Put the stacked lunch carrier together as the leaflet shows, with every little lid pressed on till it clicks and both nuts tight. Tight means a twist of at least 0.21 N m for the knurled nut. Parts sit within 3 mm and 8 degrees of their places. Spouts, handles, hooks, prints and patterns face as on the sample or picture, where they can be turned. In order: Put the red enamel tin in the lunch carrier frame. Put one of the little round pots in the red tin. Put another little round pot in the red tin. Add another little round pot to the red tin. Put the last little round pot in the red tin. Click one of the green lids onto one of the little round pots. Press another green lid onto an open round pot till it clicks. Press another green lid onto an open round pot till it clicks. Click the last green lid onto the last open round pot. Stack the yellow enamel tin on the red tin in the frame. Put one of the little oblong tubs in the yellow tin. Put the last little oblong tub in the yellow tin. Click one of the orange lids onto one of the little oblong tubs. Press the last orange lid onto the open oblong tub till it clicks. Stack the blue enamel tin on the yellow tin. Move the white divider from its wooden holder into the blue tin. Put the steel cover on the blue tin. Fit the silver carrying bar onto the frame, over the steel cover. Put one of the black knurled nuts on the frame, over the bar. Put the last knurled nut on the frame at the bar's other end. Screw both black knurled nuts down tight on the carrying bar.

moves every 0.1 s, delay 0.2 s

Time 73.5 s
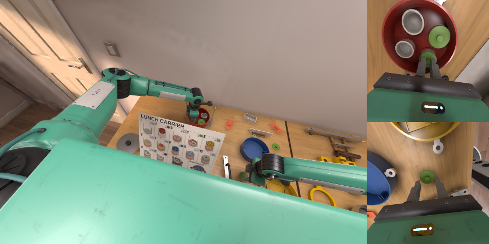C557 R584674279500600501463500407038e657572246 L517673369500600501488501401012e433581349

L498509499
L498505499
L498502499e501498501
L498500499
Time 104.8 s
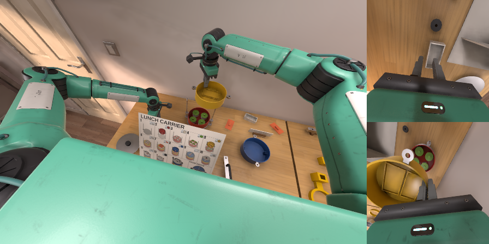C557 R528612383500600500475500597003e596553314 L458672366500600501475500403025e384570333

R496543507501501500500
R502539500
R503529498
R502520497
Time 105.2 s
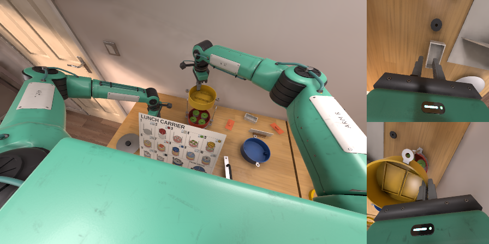C557 R522628390500600501477499597003e582561318 L458672366500600500475500403025e385570332

R501511498
R501503498
hold
hold
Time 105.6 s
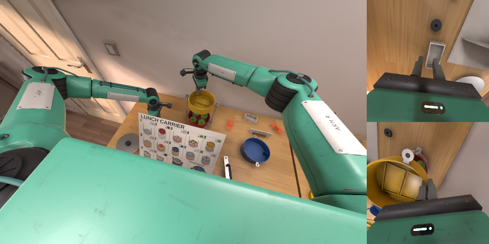C557 R522636391500600501477499597003e581566318 L458672366500600501475500403025e384570333

R501498498499500500500
hold
hold
R501499497
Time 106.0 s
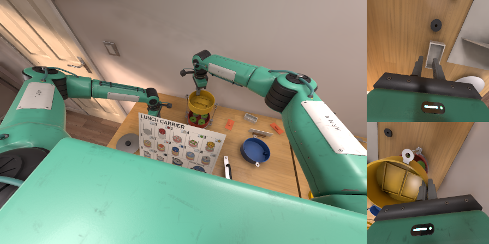C557 R522636391500600500477500597003e580566318 L458671366500600501475500403025e384570333

R501501497
R501502497
R501503497
R501503497
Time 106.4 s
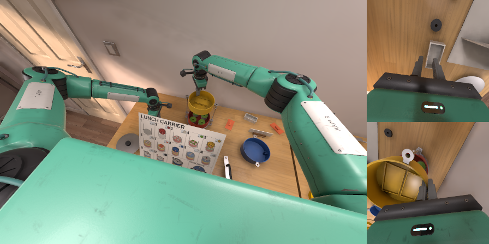C557 R522637390500600500477500597003e580567318 L458672366500600501475500403025e384570333

R501503498
R501502498
R501503498
R501503498
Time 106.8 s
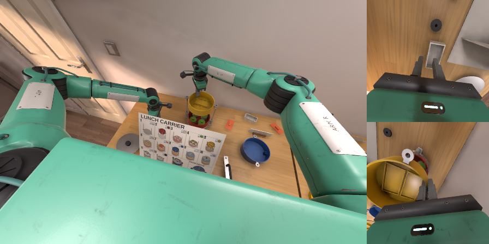C557 R522639390500600500477500597003e580568318 L458672366500600501475500403025e384570333

R501503498
R501501498
R500500498499500500500
hold
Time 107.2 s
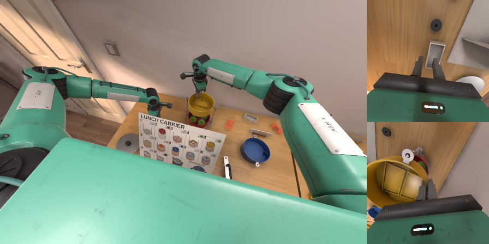C557 R522641390500600500477500597003e580569318 L458672366500600500475500403025e384570333

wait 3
R501498498
R502498497
hold
hold
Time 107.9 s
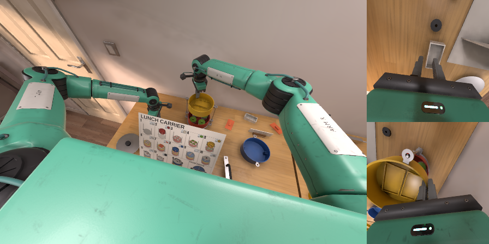C557 R522641390500600500476500597003e580569318 L458672366500600501475500403025e384570333

hold
R501506498
R501515498
R501525498
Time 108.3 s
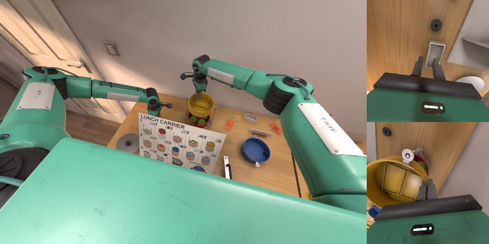C557 R522641390500600500477500597003e580569318 L458672366500600501475500403025e384570333

R501531498
R501532498
R501528498
R501520498
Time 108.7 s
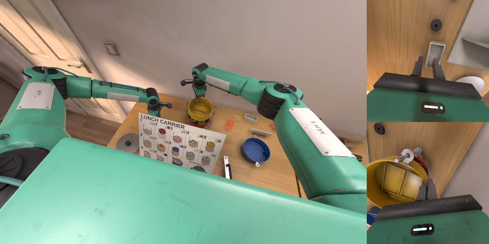C557 R523654390500600500477500597003e578575317 L458672366500600501475500403025e384570333

R501513498
R500509498
R501506498
R501502498
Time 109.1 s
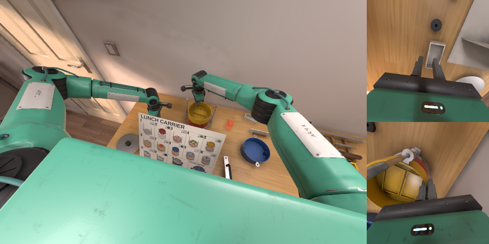C557 R523663390500600500477500597003e574580316 L458672366500600501475500403025e384570333

hold
hold
R501499498500500500514 L501506499
L501512499
